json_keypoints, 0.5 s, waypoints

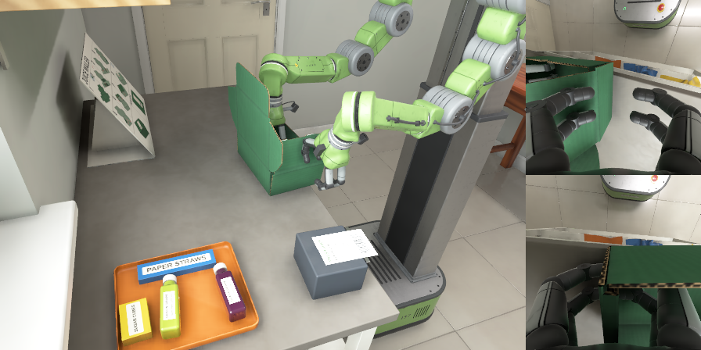R 504 -100 862, 0 0 -100, -12 99 0, 5, tips 18 -12 129, 18 9 128, -18 9 127, -18 -13 128. L 475 173 943, 5 -45 -89, -10 89 -45, 47, tips 18 32 131, 18 -32 130, -18 -32 131, -18 32 130. Base. Camera 875 870 1506, -27 -76 -59, -95 32 3
{"right": {"points": [503.8, -100.2, 981.8, 505.9, -112.3, 861.8, 502.9, -87.6, 861.8], "thumb": [18.2, -11.7, 128.5], "index": [18.4, 9.2, 127.6], "middle": [-18.4, 8.8, 126.9], "ring": [-18.4, -12.6, 128.2]}, "left": {"points": [469.0, 227.0, 1049.7, 471.3, 203.2, 927.3, 478.1, 143.3, 957.7], "thumb": [18.5, 31.8, 130.6], "index": [18.4, -31.7, 130.3], "middle": [-18.4, -31.9, 130.6], "ring": [-18.4, 31.7, 130.3]}, "base": [0.0, 0.0, 0.000]}

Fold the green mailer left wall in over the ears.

{"right": {"points": [503.0, -100.0, 977.4, 504.1, -109.7, 857.4, 501.5, -89.8, 857.4], "thumb": [18.1, -2.9, 123.4], "index": [17.4, -3.8, 119.9], "middle": [-18.4, -3.5, 119.9], "ring": [-19.4, 3.3, 119.8]}, "left": {"points": [473.4, 194.6, 1040.5, 475.7, 170.6, 918.1, 482.6, 110.2, 949.2], "thumb": [18.5, 31.8, 130.5], "index": [18.4, -32.0, 131.1], "middle": [-18.4, -31.5, 131.3], "ring": [-18.4, 31.5, 130.2]}}
